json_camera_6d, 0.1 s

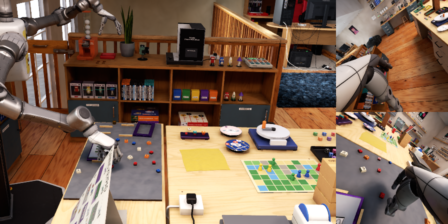R -246 214 1473, 3 93 36, 96 7 -28, 16, tips 16 28 122, 18 73 124, 7 47 80, -11 44 71. L -361 -489 2150, -4 93 37, -93 10 -35, 104, tips 9 10 133, 25 -112 135, 6 -113 135, -11 -113 131. Base. Camera 804, 4 -93 -37
{"right": {"position": [-0.246, 0.214, 1.473], "rotation": [0.287, -0.352, 0.891, 0.958, 0.074, -0.279], "gripper": 0.016, "thumb": [0.016, 0.028, 0.122], "index": [0.018, 0.073, 0.124], "middle": [0.007, 0.047, 0.080], "ring": [-0.011, 0.044, 0.071]}, "left": {"position": [-0.361, -0.489, 2.150], "rotation": [0.367, 0.362, -0.857, -0.929, 0.105, -0.354], "gripper": 0.104, "thumb": [0.009, 0.010, 0.133], "index": [0.025, -0.112, 0.135], "middle": [0.006, -0.113, 0.135], "ring": [-0.011, -0.113, 0.131]}, "base": [0.000, 0.000, 0.000]}

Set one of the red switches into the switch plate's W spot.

{"right": {"position": [-0.245, 0.216, 1.476], "rotation": [0.278, -0.353, 0.893, 0.960, 0.071, -0.271], "gripper": 0.015, "thumb": [0.016, 0.030, 0.122], "index": [0.018, 0.071, 0.124], "middle": [0.007, 0.047, 0.079], "ring": [-0.011, 0.044, 0.070]}, "left": {"position": [-0.361, -0.489, 2.149], "rotation": [0.367, 0.361, -0.857, -0.929, 0.105, -0.354], "gripper": 0.104, "thumb": [0.009, 0.010, 0.133], "index": [0.025, -0.112, 0.135], "middle": [0.006, -0.113, 0.135], "ring": [-0.011, -0.113, 0.131]}, "base": [0.000, 0.000, 0.000]}
